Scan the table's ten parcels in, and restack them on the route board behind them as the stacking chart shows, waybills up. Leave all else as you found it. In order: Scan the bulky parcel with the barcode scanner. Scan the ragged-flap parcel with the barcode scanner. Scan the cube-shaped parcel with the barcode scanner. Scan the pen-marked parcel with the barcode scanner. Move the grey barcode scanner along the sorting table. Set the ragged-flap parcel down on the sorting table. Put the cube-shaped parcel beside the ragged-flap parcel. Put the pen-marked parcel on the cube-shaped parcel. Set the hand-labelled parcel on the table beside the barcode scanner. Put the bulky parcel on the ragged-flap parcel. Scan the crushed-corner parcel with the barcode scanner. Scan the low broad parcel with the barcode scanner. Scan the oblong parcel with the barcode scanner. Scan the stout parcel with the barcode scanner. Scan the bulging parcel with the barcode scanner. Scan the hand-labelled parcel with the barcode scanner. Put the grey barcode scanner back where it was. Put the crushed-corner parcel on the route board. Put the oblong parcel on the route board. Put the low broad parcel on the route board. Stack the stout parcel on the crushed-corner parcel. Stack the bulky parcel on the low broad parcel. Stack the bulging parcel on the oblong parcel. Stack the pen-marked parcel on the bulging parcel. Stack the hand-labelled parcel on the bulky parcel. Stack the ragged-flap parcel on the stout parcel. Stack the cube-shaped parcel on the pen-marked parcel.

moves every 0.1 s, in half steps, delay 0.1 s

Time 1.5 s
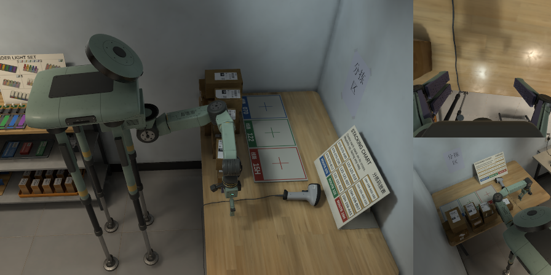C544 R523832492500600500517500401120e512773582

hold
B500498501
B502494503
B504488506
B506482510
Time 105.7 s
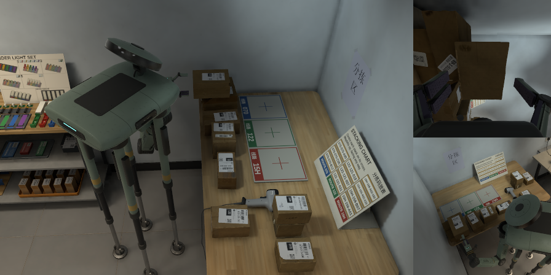C544 R472807690600500504500400500120e406876629

R543500503
R536500502
R531500502
R529500501
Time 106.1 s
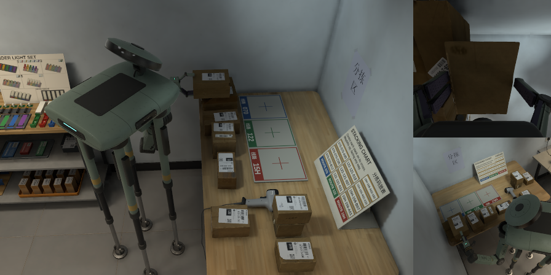C544 R482807691600500504500400500120e409876631

R518500501
R506500499
hold
R500500500500500500483
hold
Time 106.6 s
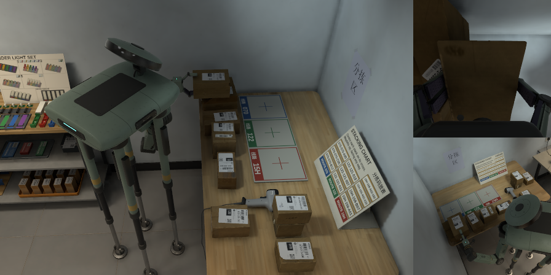C544 R484807691600500505500400500120e410876631

hold
hold
hold
hold
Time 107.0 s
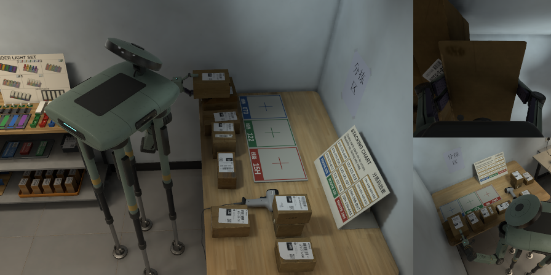C544 R484807691600500504500400500109e410876631

R500498500500500500493
hold
hold
hold
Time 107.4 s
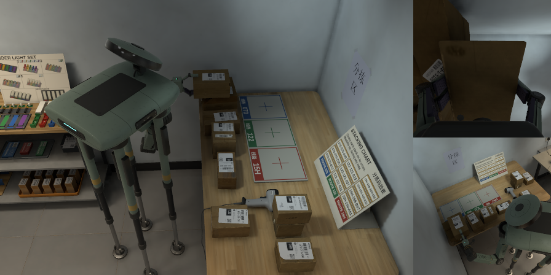C544 R484807691600500504500400500108e410876631

hold
R497488499e487492506
R497476499e478486514
R496464500
R496454500
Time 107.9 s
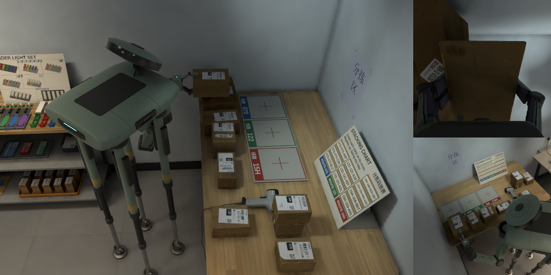C544 R484804691600502504502400500108e407874634

R493438499
R495424498
R496408500
R498398501
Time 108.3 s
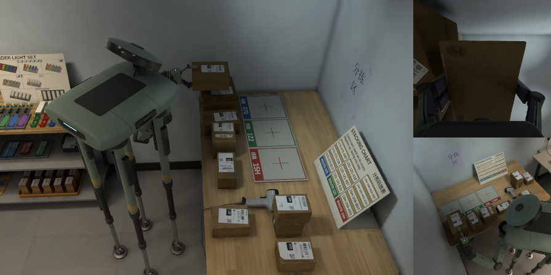C544 R483787691600502504502400500108e397862647

R498398501
R499400498
R500416500
R500440500
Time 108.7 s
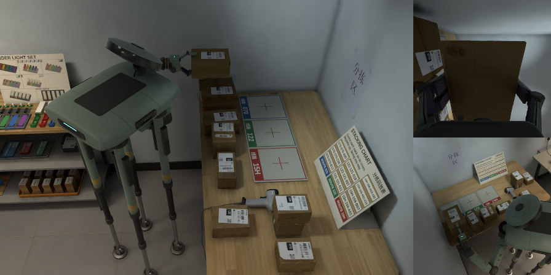C544 R483769691600502504502400500108e391849657

R500470500
hold
hold
R498498501
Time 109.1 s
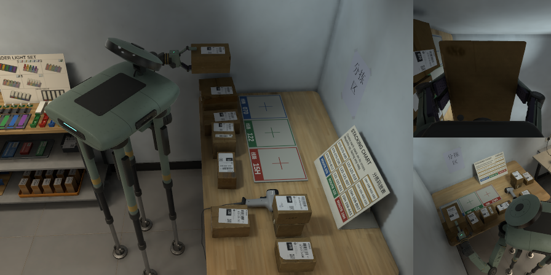C544 R483763691600502504501400500108e389843662

hold
R500496500500500496500
B499499500
R499498498500500496500 B498497499
B495495499
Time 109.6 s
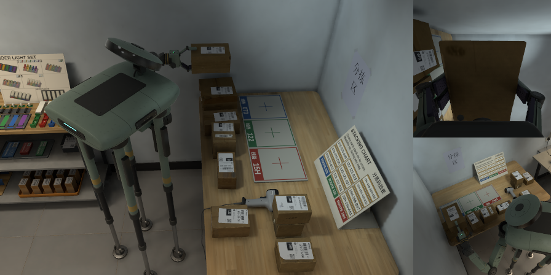C544 R483763690600501504501400500108e390843662

B492492499
B489490499
R500496500500500496500 B487487498
B484484497
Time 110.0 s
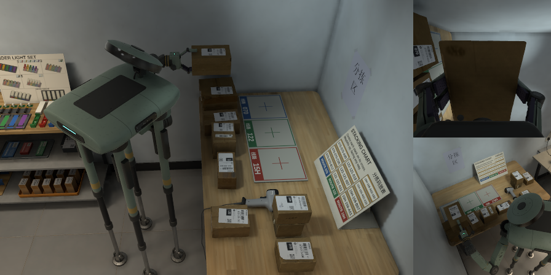C544 R484763685600501504501400500108e390843657

B482482497
B480479497
R499498498 B477477497
B474474496
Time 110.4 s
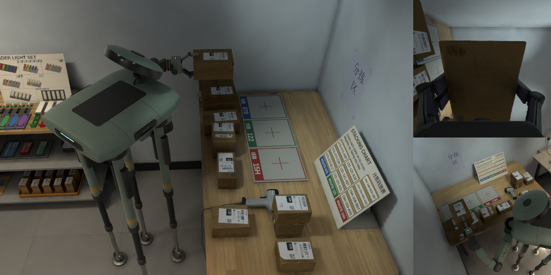C544 R487763673600500503500400500108e393844646

B472472495
B470470495
B469469495
B467467495
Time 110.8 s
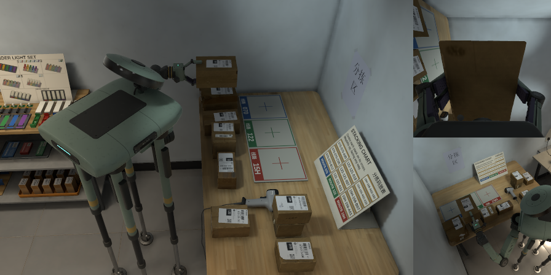C544 R491763654600500502500400500108e397844629

B465465495
B462463495
B460461494
B459459494
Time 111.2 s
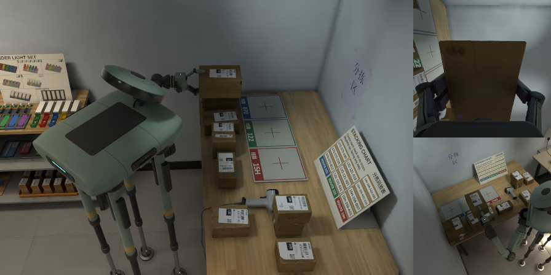C544 R495763631600500500500400500108e400844608

B458458493
B457457493
B457457493
B456456494
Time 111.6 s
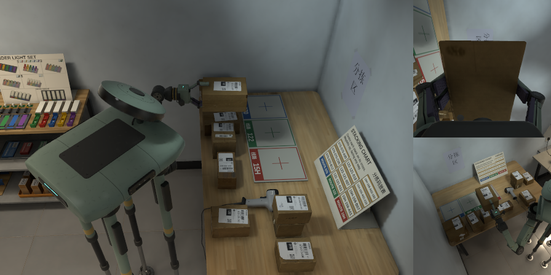C544 R500763603600500498500400500108e405844583

B456456494
B455455493
B454454493
B454454493
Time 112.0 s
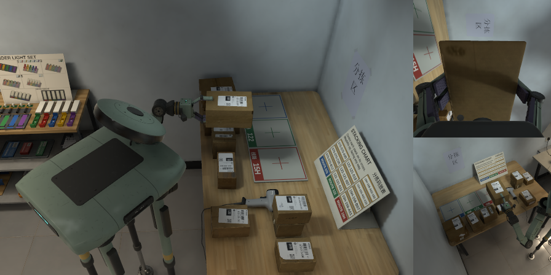C544 R504763574600500496500400500108e409844556

B453454493
B454454493
B455455493
B456456493
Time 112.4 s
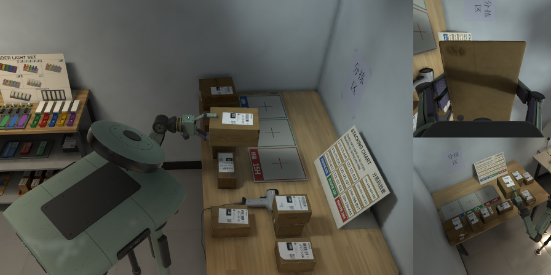C544 R509763540600500494500400500108e413844520

B456457493
B457457493
B458458494
B458458494
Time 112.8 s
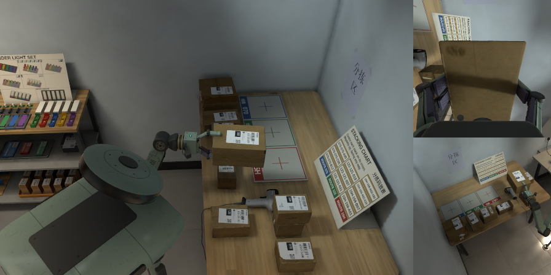C544 R512763511600500492500400500108e416844494

B459460494
B461462494
B463463494
B465464494
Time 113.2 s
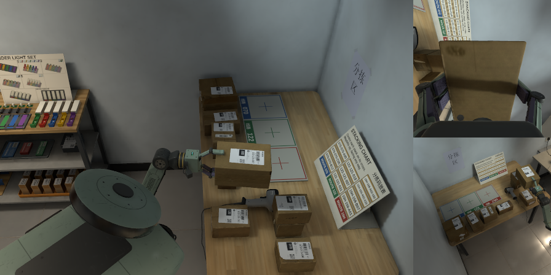C544 R514763488600500490500400500108e418844476

B467466495
B469469495
B470471496
B472473496
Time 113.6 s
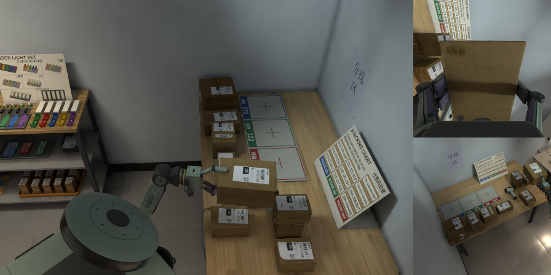C544 R516763466599500488500400500108e419844455

B474474496
B477476496
B480479497
B482482497
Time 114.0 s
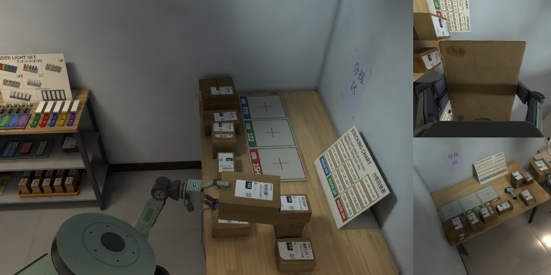C544 R517763448599500487500400500108e420844435

B484485498
B487487498
B489489498
B492492499
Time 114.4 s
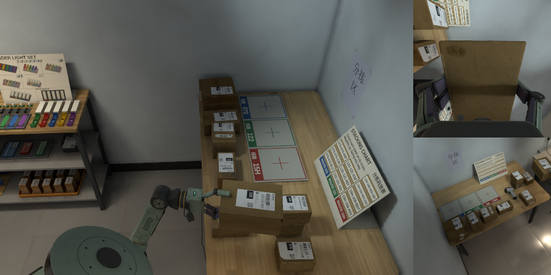C544 R517763440599500487500400500108e421844429

B495495499
B498497500
hold
hold
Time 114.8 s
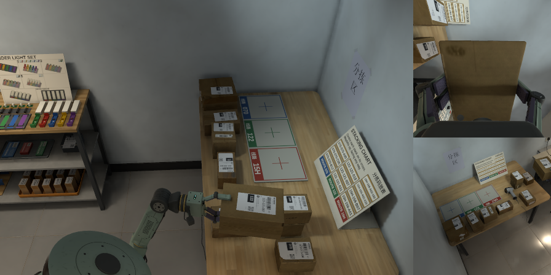C544 R518763437599500487500400500108e421844425

hold
R517516499500498496500
R539538499500496496500
R558558497498496496500
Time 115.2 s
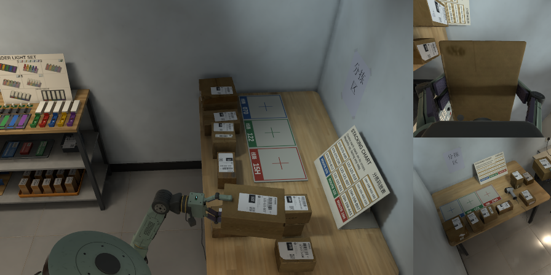C544 R521768437599500488500400500108e423847423

R565568498499494498500
R571574498499494498500
R575576496499494498500
R573574497499494498500
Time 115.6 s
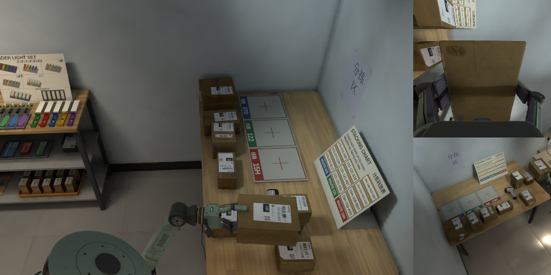C544 R535781437600500493500400500108e429856419

R573574497501494497500
R573576497501494497500
R573574497498494496500
R572572495498494496500
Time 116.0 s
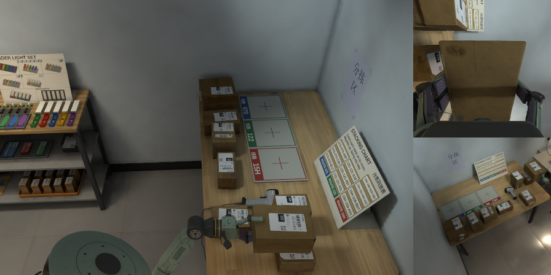C544 R551798437600500498500400500108e438867410

R570572496499494498500
R556558498501494497500
R539540499501496497500e514512481
R519520498e504504494
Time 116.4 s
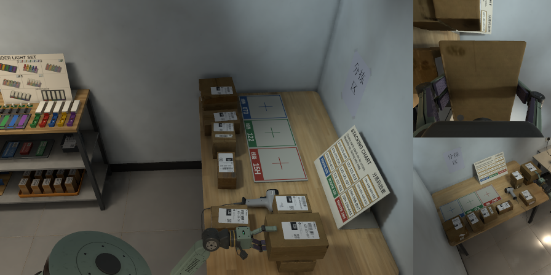C544 R564812436600499504499400500108e447874400

Re501500497
R499496498
hold
R500500500
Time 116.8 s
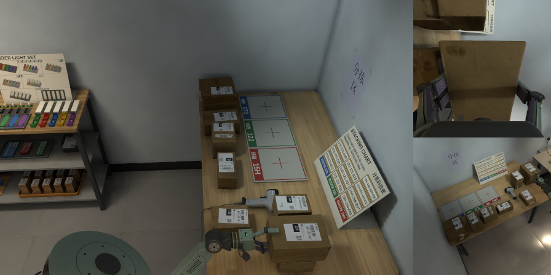C544 R566814436600500504500400500108e446875399

R504514500
R507528501
R506530499501498497500
R504524498
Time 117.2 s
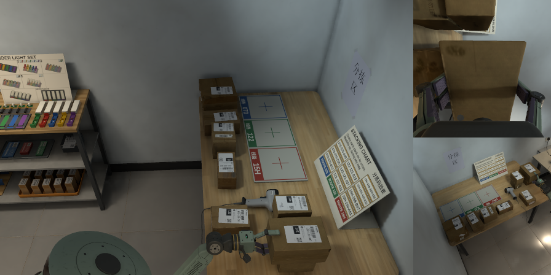C544 R567818436600499504499400500108e447876397

R502518499501500497500
R500512500
R500504500
hold
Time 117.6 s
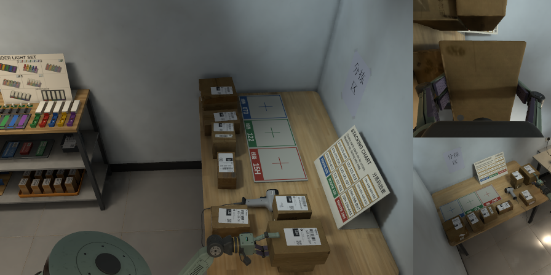C544 R567823436600500505500400499108e448878392

hold
hold
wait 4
R498498501500500500512
hold
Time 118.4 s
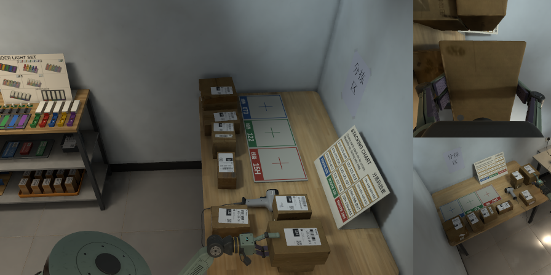C544 R567823436600500505500400499108e448878392

hold
hold
hold
hold
R495502498
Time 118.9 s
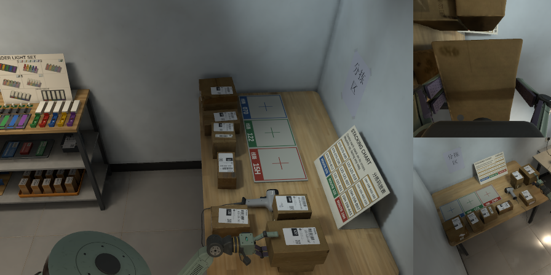C544 R567822436600500505500400499120e448878392

R481500497
R469500498498500501500
R463500501
R462500499
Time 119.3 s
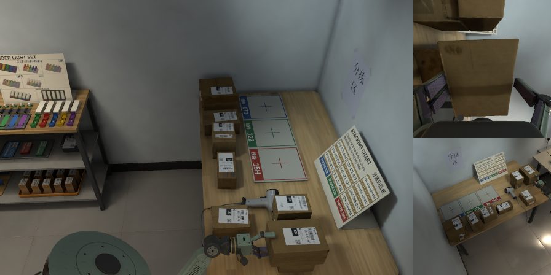C544 R563822436600500505500400500120e447879389

R464500498
R471500497
hold
hold
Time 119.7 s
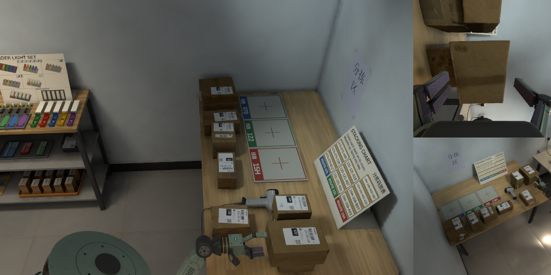C544 R556822436600500505500400500120e447881383

hold
R500500500
hold
R500502500
hold
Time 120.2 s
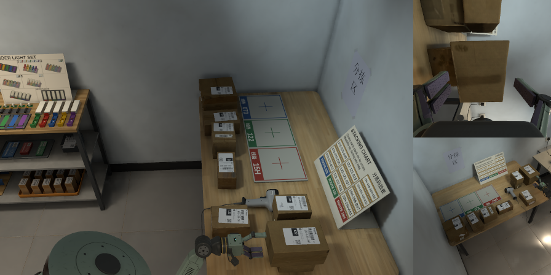C544 R555822436600500505500400500120e447881383

hold
hold
R480486500
R465466500
R468436501
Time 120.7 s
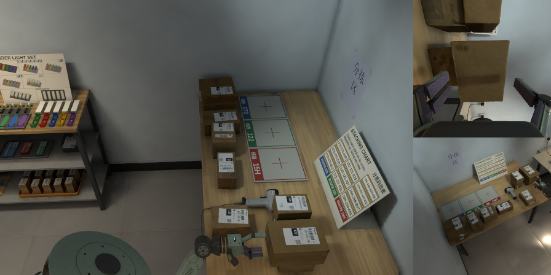C544 R554822436600500504500400500120e447881383

R482416499
R491404499
R498400501
R500398500
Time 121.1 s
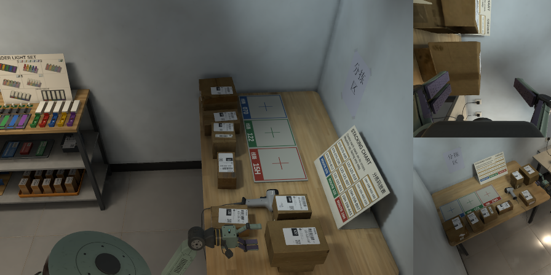C544 R549802436600501504501400500120e439869406

R500396500
R500396500
R502404499
R500422500
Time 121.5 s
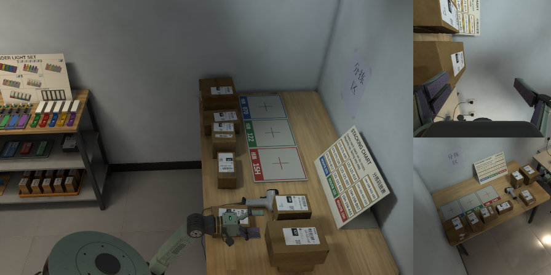C544 R549783436600501504501400500120e437856421

R500446500
R501470502
R501490502
hold
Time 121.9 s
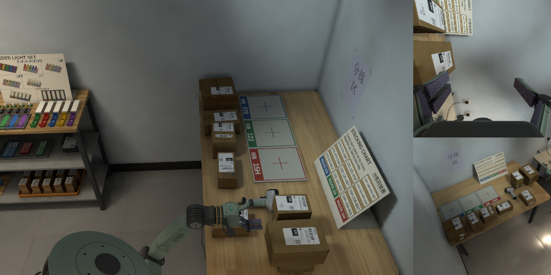C544 R549770435600501504501400500120e438845430

hold
hold
B501501500
B503503500
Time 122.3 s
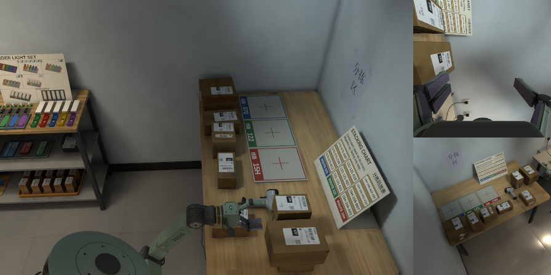C544 R549770436600500504500400500120e438845430

B505506500
B507508500
B508510500
B510513500
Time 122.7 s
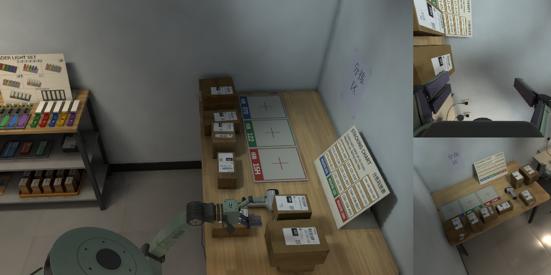C544 R549770439600500505500400500120e438845433

B512515500
B515517500
B517519500
B518521500
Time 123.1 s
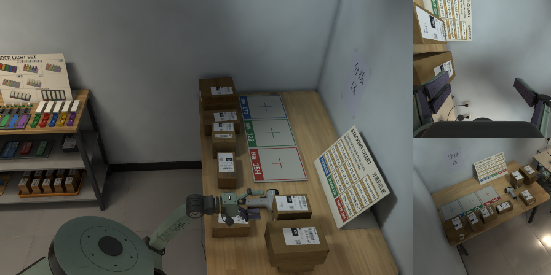C544 R549770448600500505500400500120e438845441

B519523500
B521526500
B523528500
B524529500
